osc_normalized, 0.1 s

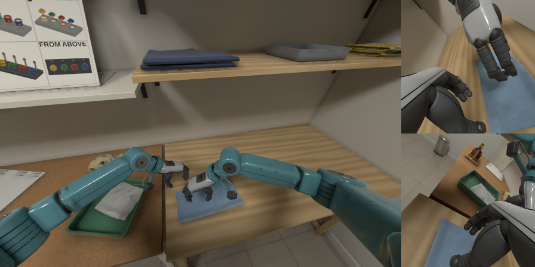R 398 -65 110, -6 -2 -100, 26 97 -4, 52, tips 15 13 124, 21 80 125, 4 81 125. L 491 10 109, -5 -5 -100, -36 93 -3, 51, tips 15 -14 124, 21 -80 125, 4 -80 125. Base. Head -12 38. Camera 146 -18 635, 77 -16 -62, -21 -98 0

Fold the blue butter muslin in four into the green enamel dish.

[-0.014, 0.068, 0.009, -0.008, -0.020, 0.071, -0.10, 0.000, 0.000, 0.000, 0.000, 0.000, 0.000, 0.000, 0.000, 0.000, 0.000, -0.005, 0.006, 0.008, -0.021, -0.089, -0.08, 0.000, 0.000, 0.000, 0.000, 0.000, 0.000, 0.000, 0.000, 0.000, 0.000, 0.000, 0.000, 0.000, 0.000]
